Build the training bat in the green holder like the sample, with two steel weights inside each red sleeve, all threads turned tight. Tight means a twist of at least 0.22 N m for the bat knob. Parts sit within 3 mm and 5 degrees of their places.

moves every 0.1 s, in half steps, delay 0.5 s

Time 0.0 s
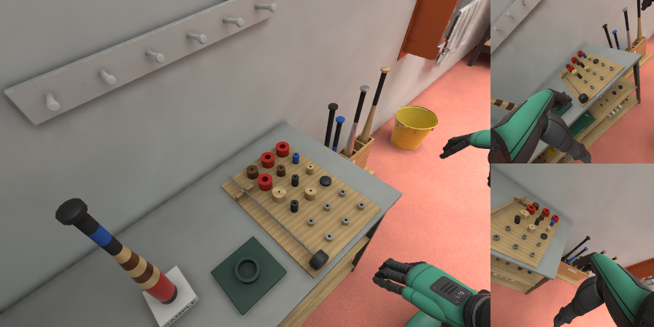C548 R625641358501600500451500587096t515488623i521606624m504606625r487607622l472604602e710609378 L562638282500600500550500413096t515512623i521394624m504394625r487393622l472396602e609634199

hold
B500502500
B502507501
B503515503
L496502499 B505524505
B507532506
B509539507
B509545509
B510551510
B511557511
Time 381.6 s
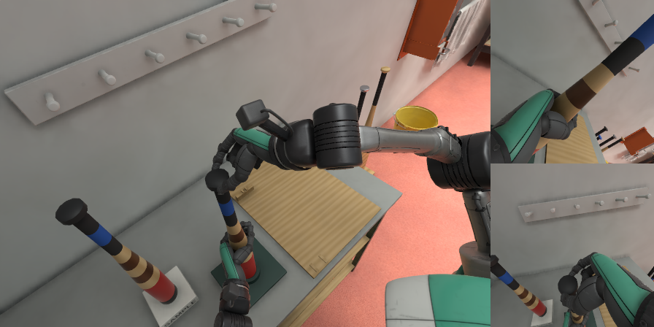C548 R480588322434574487481500598022t517522624i518572626m506545563r490543555l478542551e586596325 L486656330562511577578500437000t518447618i522439622m505458608r488412622l452387594e455683201

hold
R498500498500516500500
R498500498500530500500
R497500494500536498500
R497500494500534498500t509534488i502465486
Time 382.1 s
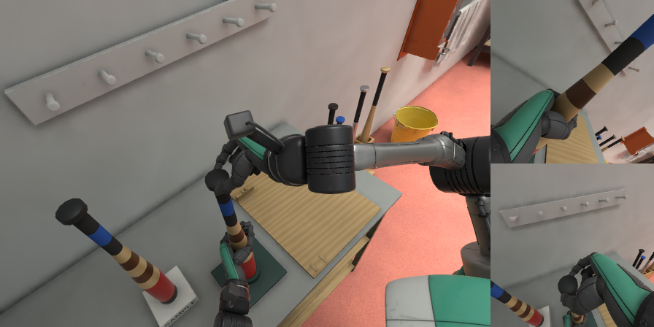C548 R480588322433574495493500600022t517522624i518572626m506545563r490543555l478542551e585594322 L486656330562511577578500437000t518447618i522439622m505458608r488412622l452387594e455683201

R498500498500524500500
hold
R500500502
hold
hold
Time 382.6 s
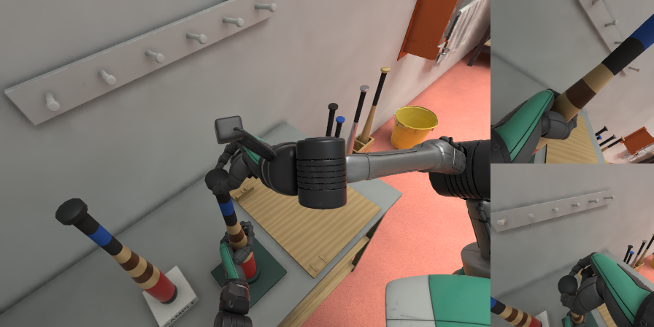C548 R480588322434574507510500599022t517521624i518572626m506545563r490543555l478542551e580591316 L486656330563511577578500437000t518447618i522439622m505458608r488412622l452387594e455683201

R498500500500504500500
R498500498500516500500
R497500496500528500500
R495500495500536500500
R495500495500534500500t510534488
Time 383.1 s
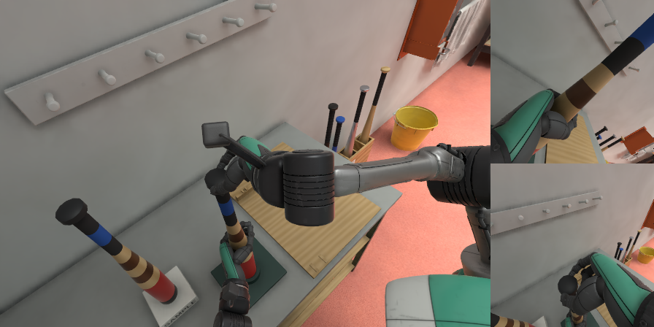C548 R480588322434574512517500599022t517521624i519572626m506545563r490543555l478542551e580591314 L486656330563511577578500437000t518447618i522439622m505458608r488412622l452387594e455683201

R498500498500524500500
hold
R500500502
hold
hold
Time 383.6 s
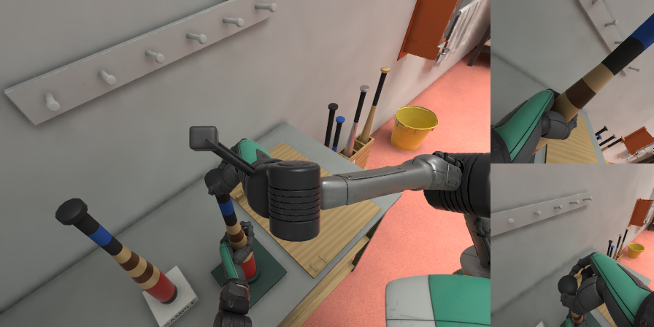C548 R479588321437574523534500594022t517522624i519572626m506545563r490543555l478542551e573590307 L486656330563511577578500437000t518447618i522439622m505458608r488412622l452387594e455683201

R498500500500500500500t506521495i500476493
R498500502500496500500t501504499i500496499
R501500506500478500500t500499500i500501500
R501502506498458500500t501499500i501502500
R502502510498436500500t501500500i501502500e565512574 L502504500
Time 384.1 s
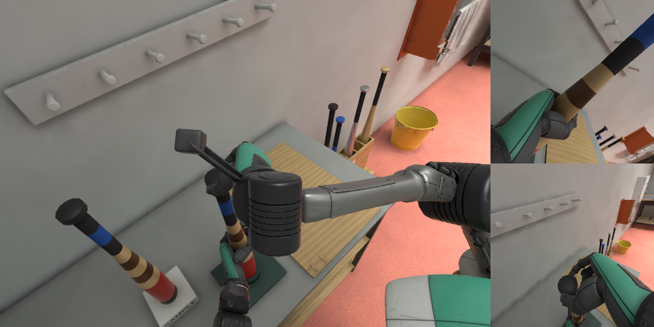C548 R479588321439574527541500591022t518521624i519572626m506545563r490543555l478542551e572590305 L486656330563511577578500437000t518447618i522439622m505458608r488412622l452387594e455683201

R502500510498420500500t500499500i500502500
R502498510500410500500t499493500i499507500m500499503r500498502l501499502
R500498510500404500500t498493500i498505500m500498507r500499504l500499503
R496498511500400500500t498497500i497503500m500498508r500498507l501498506
R492498512498400500500m500500506l500499504
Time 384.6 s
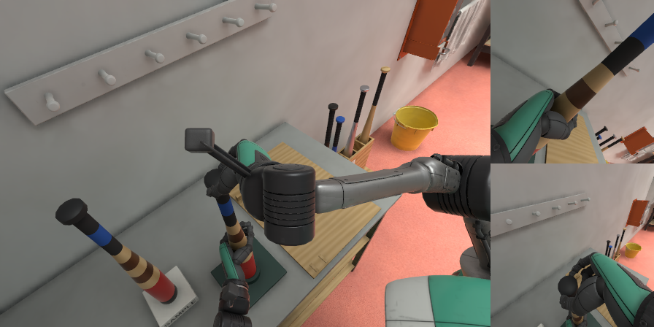C548 R479588322435574514521500598027t518518624i519574626m506545563r490543555l478542551e580591315 L486656330562511577578500437000t518447618i522439622m505458608r488412622l452387594e455683201

R491498510498404502500m500500504r500500504 L498504498
R491498508498410502500t499501500r500500502l500500502
R491498506500424502500i499500500m500500502r500500502
R490498504500438500500l501500502
R494500501500464500500r500500502
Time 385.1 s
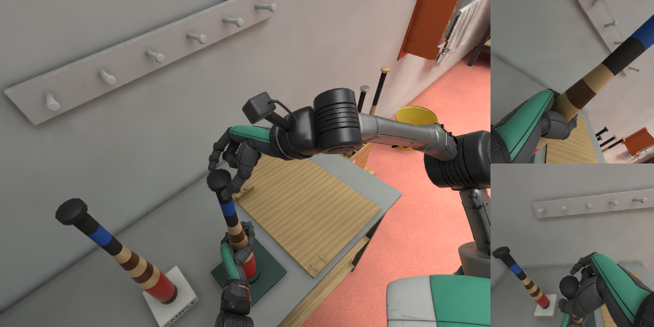C548 R479588322445575463445500583035t516512624i516580626m506543571r490541561l478540555e587605333 L487656330562511578578501438000t518447618i522439622m505458608r488412622l452387594e455683201

R498500498500486502500r500499501l501500501
Rr500499501
R500498502500500500500
hold
hold
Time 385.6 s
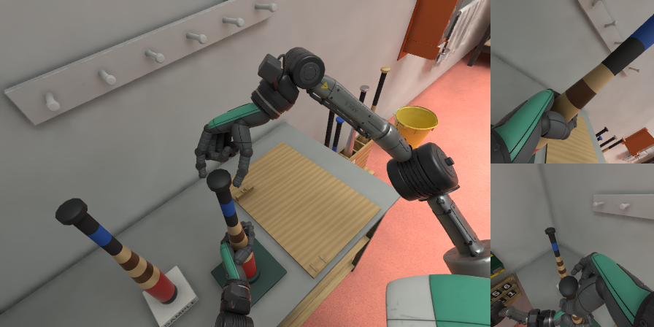C548 R479588323480574436405501530034t515513624i515580626m506543574r490541565l478539558e571610330 L486656330562512578578501438000t518447618i522439622m505458608r488412622l452387594e455683201

hold
hold
R502500500t500504500i500496500
R502500498t500505500i500495500
Rt500505500i500494500
